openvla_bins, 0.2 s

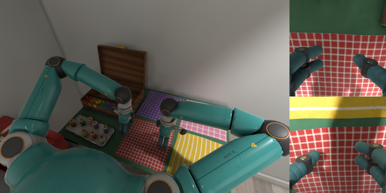R 98 212 701, 3 73 68, -38 64 -67, 51, tips 0 -35 146, 12 33 147, -12 33 147. L -86 165 756, 2 73 68, 39 -64 67, 45, tips 0 32 145, 12 -30 146, -12 -30 146. Base. Camera 1479, -3 -73 -68

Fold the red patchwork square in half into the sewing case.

127 136 135 128 128 128 106 128 128 128 128 128 128 128 128 128 130 137 134 128 128 128 105 128 128 128 128 128 128 128 128 128 128 128 128
